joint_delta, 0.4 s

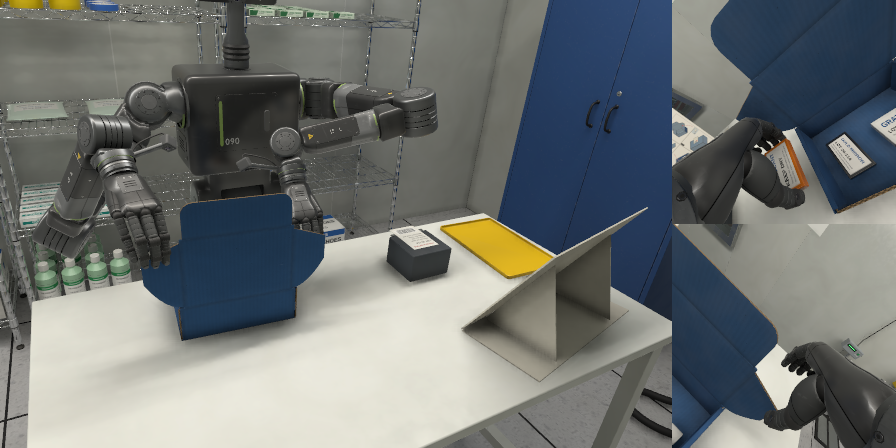R joints 26 39 6 130 46 -100 16, 430 -298 222, 20 3 -98, 97 17 20, 71, tips 15 4 125, 21 90 126, 4 89 126, -12 90 122, -27 91 109. L joints 98 18 -106 128 52 -87 110, 355 4 131, 0 1 -100, -100 7 0, 76, tips 15 -1 124, 21 -91 126, 4 -92 126, -13 -91 121, -27 -88 109. Torso joints 349. Base. Camera 1207 -391 658, -77 45 -45, 47 88 6

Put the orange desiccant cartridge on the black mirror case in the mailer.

R499499500500499501500499t500501500m500499500r500500500l499501499 L480360521394518482521485t500486500i500508500m500503500r500503500l500498500 B500500500
